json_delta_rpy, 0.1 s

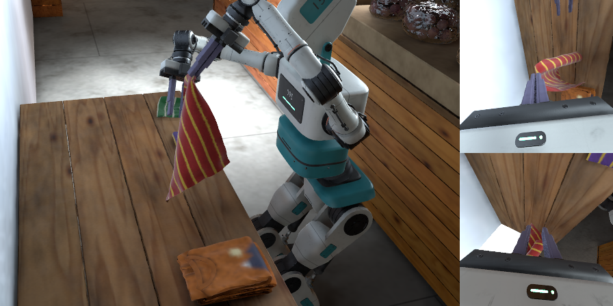R 519 -64 1039, 25 65 -72, -94 -1 -34, 30. L 513 130 1264, 61 1 -79, -79 -1 -61, 2. Base. Camera 864 1447 1864, -29 -80 -53, -95 30 6

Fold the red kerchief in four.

{"right": {"position": {"x": -0.5, "y": -7.5, "z": 3.9}, "rotation": {"roll": 1.4, "pitch": 0.5, "yaw": 1.1}, "grip": 0.33}, "left": {"grip": 0.03}}
